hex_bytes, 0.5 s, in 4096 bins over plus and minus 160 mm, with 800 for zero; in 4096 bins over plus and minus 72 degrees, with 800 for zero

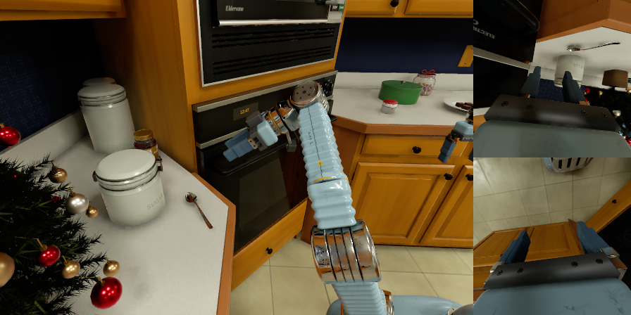R 745 410 692, 0 100 0, -100 0 0, 94. L -14 301 546, -81 58 4, -4 0 -100, 44. Camera 1335, 0 51 86, 100 0 0

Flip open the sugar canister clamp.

7FD8048018008008000005549E7AE56426F36FA881
